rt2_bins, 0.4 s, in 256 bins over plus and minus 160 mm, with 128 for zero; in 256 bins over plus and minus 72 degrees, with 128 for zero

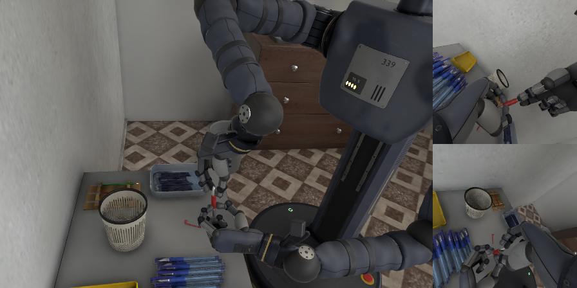R 513 -48 804, 0 20 -98, 12 -97 -19, 17, tips 15 31 125, 23 63 125, 7 62 125, -10 40 66, -22 39 59. L 515 -48 756, -12 -99 8, -99 13 8, 0, tips 18 -35 106, 19 -55 108, 6 -44 64, -10 -42 58, -21 -41 52. Camera 827 316 1263, -52 -63 -58, -81 58 10

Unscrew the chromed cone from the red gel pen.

0 128 128 128 128 131 117 211 128 128 128 128 128 128 128 128 128 128 128 128 128 128 128 128 128 128 128 128 128 254 128 128 128 128 128 128 128 128 128 128 128 128 128 128 128
